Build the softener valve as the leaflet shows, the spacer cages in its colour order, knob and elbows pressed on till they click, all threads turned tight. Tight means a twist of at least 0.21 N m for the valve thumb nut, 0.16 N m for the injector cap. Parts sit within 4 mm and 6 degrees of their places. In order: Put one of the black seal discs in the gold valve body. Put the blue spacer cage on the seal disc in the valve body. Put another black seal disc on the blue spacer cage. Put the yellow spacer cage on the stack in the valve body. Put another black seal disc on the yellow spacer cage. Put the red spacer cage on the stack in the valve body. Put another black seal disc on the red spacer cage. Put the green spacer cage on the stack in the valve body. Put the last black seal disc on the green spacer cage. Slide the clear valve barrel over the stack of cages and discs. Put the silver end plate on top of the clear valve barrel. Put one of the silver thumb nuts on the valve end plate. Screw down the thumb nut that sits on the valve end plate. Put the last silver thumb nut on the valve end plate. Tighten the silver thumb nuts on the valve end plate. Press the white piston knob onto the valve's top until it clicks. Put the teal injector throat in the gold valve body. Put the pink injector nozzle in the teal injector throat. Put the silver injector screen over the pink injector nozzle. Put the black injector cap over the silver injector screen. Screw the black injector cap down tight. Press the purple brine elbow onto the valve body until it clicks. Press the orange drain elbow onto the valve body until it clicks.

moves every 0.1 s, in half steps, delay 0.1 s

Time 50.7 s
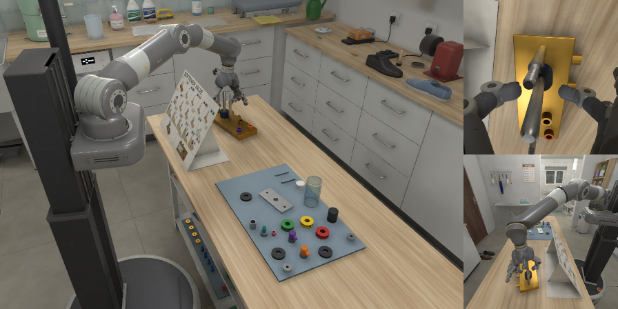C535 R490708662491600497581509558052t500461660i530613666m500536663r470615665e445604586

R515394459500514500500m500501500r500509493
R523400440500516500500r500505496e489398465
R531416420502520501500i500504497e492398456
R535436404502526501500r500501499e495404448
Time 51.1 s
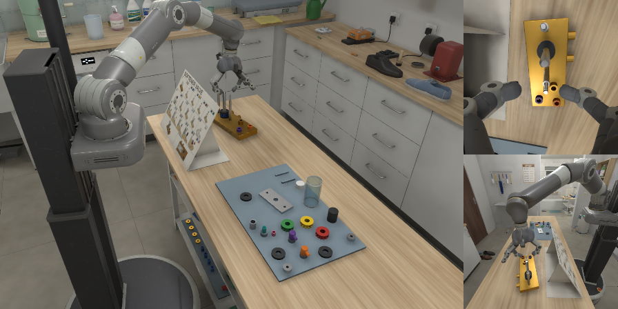C535 R496685647492600501589507545052t500461661i530624657m500536663r470624657e443581578

R542458394500530500500
R544474388500530500500
R543488386502530501500
R543498386503532499500
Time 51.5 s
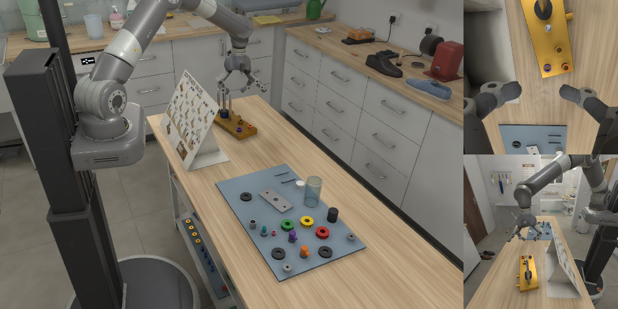C535 R504681626493600504596506526052t500461661i530625657m500537663r470624657e444565566

R544506384501534498500
R543510386501536498500
R542514388502538496500
R542516388502538496500
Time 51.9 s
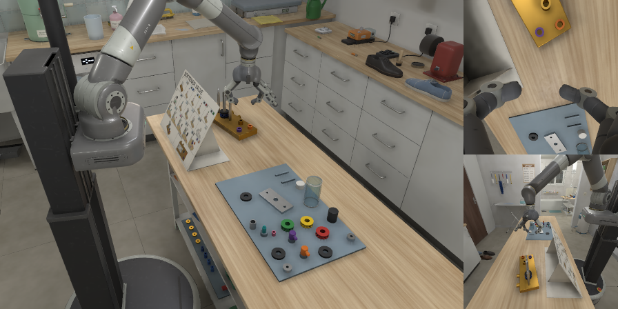C535 R514683601496600508600504498052t500461661i530625657m500537663r470624657e446557556

R543516386502538496500e512486470
R545518386502538496500
R542520388502540496500
R542522388502540496500
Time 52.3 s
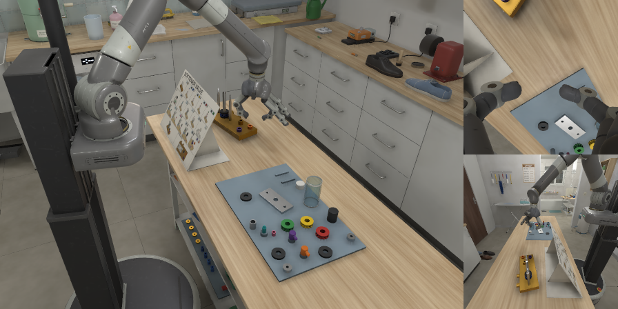C535 R524687576502599510595502469052t500461661i530625657m500537663r470624657e450554549

R541524389500540496500
R541526389500540496500
R541526389500540496500
R541528389500538496500
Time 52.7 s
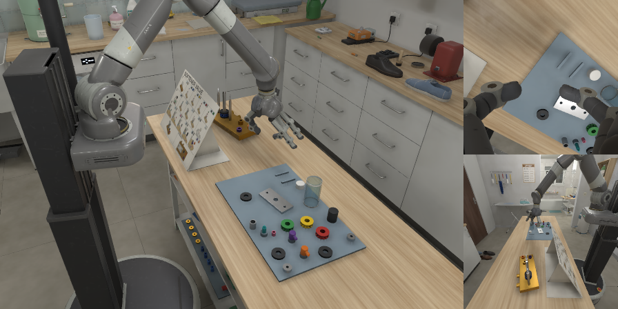C535 R535693548508599509579499438052t500461661i530625657m500537663r470624657e457556543

R541528391500538494500
R541530391500536496500e540522477
R541532391500536496500
R542534392498536495500
